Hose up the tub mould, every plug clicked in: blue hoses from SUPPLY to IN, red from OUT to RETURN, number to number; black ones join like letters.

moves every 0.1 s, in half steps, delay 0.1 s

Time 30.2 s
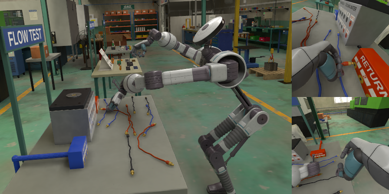C516 R482577814479583448407500538010t524537633i526579635m508554593e599581901 L421664736434575501488488599000t525454633i529434636m509444578e510595671

L484506508503490482500
L483504506
L486502503501498496500
L489500499
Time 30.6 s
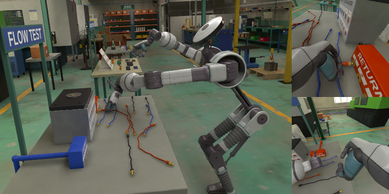C516 R482577814479583448407500538010t524537633i526579635m508554593e599581901 L418666737442581499482488598000t525454633i529434636m509444578e510596677

L491500499
hold
Lt500491495i501510494
Lt500489495i501511493
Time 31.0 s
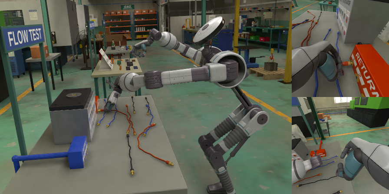C516 R482577814479583448407500538010t524537633i526579635m508554593e599581901 L417665737442581499482488598000t525454633i529434636m509444578e510596678

Lt501488494i502513492
Lt501486493i502514491
Lt502485492i504515490
Lt502484492i504516490
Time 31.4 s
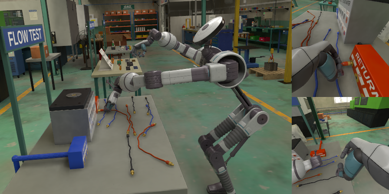C516 R482577814479583448407500538010t524537633i526579635m508554593e599581901 L417665737442581499482488598000t525453633i528434636m509444578e510596678

Li503516490
hold
L497504499
L495506497
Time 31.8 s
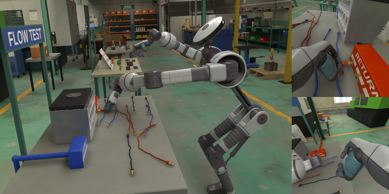C516 R482577814479583448407500538010t524537633i526579635m508554593e599581901 L417665737442581499482488598000t525453633i528434636m509444578e510596678

L492508496
L488510496
L482510496
L475510496
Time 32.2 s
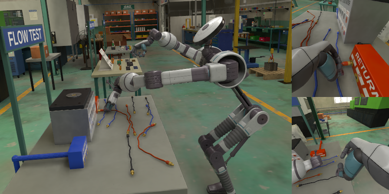C516 R482577814479583448407500538010t524537633i526579635m508554593e599581901 L416666737442581499482489598000t525453633i528434636m509444578e510596679

L473508496
L473508494e499514511
L478508497e502516506
hold
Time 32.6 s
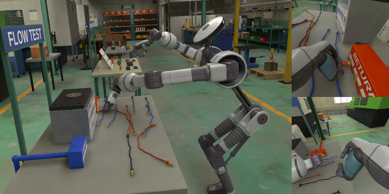C516 R483577814479583448407500537010t524537633i526579635m508554593e599581901 L415666736442581498482489598000t525453633i528434636m509444578e510598680

hold
Lt502485492
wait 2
L486508496
L492508496
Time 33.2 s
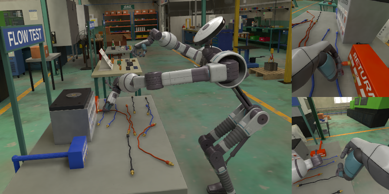C516 R483577814479583448407500538010t524537633i526579635m508554593e599581901 L415666736442581498482489598000t525453633i528434636m509444578e510598679

L499508498
L506508498
L506508498
L504508499
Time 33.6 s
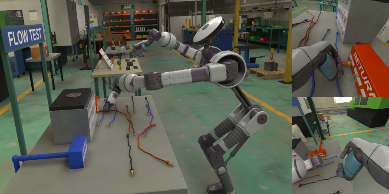C516 R482577814479583448407500537010t524537633i526579635m508554593e599581901 L415666736441581499482489598000t525453633i528435636m509444578e510598678

hold
hold
Lt502483490i503516489
hold
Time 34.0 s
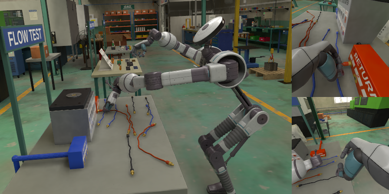C516 R482577814479583448407500538010t524537633i526579635m508554593e599581901 L415666736442581499482489598000t525454634i528435636m509444578e510598678

hold
hold
Lt502484491i503514490m500500501
L500508500t500492494i501505494m500501505
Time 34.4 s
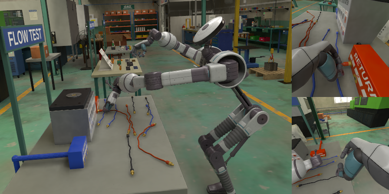C516 R482577814479583448407500538010t524537633i526579635m508554593e599581901 L415666736442581499482489598000t525454634i528435636m509444578e510598678

Lt500503498i499492498m500499508
Lt499508500i498486500m500501511
L506500500t499510501i498486501m499500508
R499500498 L514492497i498486502m499501506
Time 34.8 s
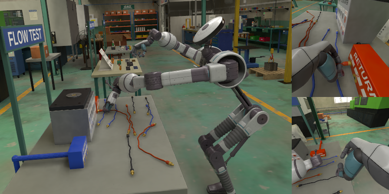C516 R482577814479583448407500538010t524537633i526579635m508554593e599581901 L415666737442581499482489598002t524459633i527428633m509445588e510598678

R498504488 L527478491502502499500t500502500i498489502
R499510473500498500500 L541462484500506500500
R498520450500496500500 L557444475500512500500i500501500
R498528431500496500500 L570438462499518498500i500504500
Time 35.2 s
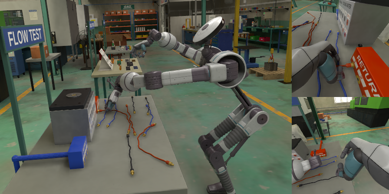C516 R482578810480583448407500537010t524537633i526579635m508554593e597581901 L422661735442581500485489598013t524463633i525415636m508445592e510593668

R498536412500494500500 L577434451499522498500i501505500
R498540398500492500500 L580438442497526499500e524424382
R496544392500492500500 L578444432497526499500e532418382
R498544391500492500500 L578450424497528497500
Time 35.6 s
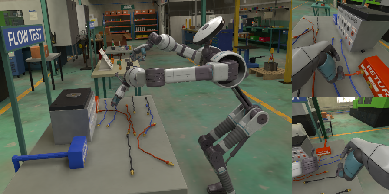C516 R481586792482583447405500532010t524537633i526579635m508554593e585579898 L436648725442581509501490600010t524463633i526420636m508445592e515579645

R498546393500492500500e422488467 L573462415497528497500
R496544392500492500500e416488463 L568468406497528497500
R496542392501494502500e412490458 L566472400497526499500
R498544391500494500500e411494454 L565472398497526499500
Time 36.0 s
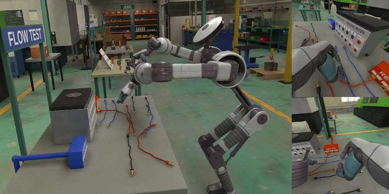C516 R481595771485583446404501527010t524537633i526579635m508554593e568577891 L451640708445582517519492598010t524463633i526421636m508445592e526572619

R498546393500492500500e409496448 L563472399497528499500
R498544393500492500500e408500440 L564474401497528499500
R498542391501492502500e410500439 L562472401499528498500
R498544391500492500500 L562474401499528498500e627512380
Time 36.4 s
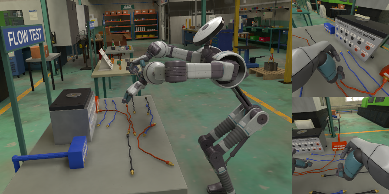C516 R480603749488583446403500522010t524537633i526579635m508554593e550577880 L463635689449582526538494592010t524463633i526421636m508445592e546568594

R496544392500492500500 L562474401497528499500
R496546392500492500500 L564476401498528501500
R496546394501492502500 L563474403498526501500
R498542393501494502500e421518415 L563472403500526500500
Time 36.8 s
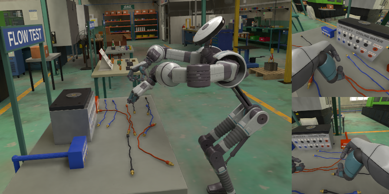C516 R480612727491583445401500517010t524537633i526579635m508554593e533579864 L476629669455583534555496584010t524463633i526421636m508445592e575572572

R498542393500494500500e426514411 L561472404500528500500e674526427
R496544392500492500500e432518411 L562474401500528500500e678532441
R496542392498492501500e439518406 L560470402499528503500e678536458
R498548393500492500500 L562474401499528503500
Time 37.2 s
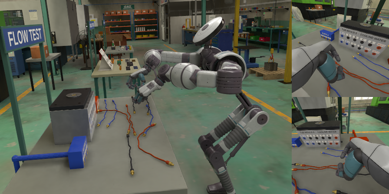C516 R479621705494583445401500511010t524537633i526579635m508554593e518582846 L489624650462583540569497572010t524463633i526421636m508445592e610579560

R496544394501494502500 L560472402499528503500
R496544394501494502500 L561474404501528502500
R496544392499492503500e460526404 L553476413501524502500
R496544392498492501500e465524402 L545478426501522502500
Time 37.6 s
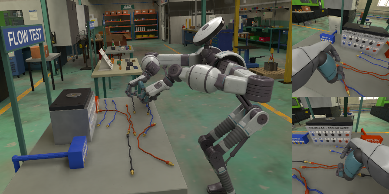C516 R479630684497583445400500507010t524537633i526579635m508554593e509588826 L501618630469583546582499558010t524463633i526421636m508445592e640589559

R496544394500492500500e470522403 L533484447498516501500
R496546394500494500500 L522492463498510501500
R496546394498494501500 L511498484
R494548399498494501500
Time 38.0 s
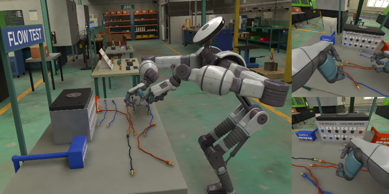C516 R478639662500583445400501501010t524537633i526579635m508554593e503593806 L507615620472583548587500550010t524463633i526421636m508445592e650592560

R489548411499494503500
R484550427499494503500
R481548449
R480540471
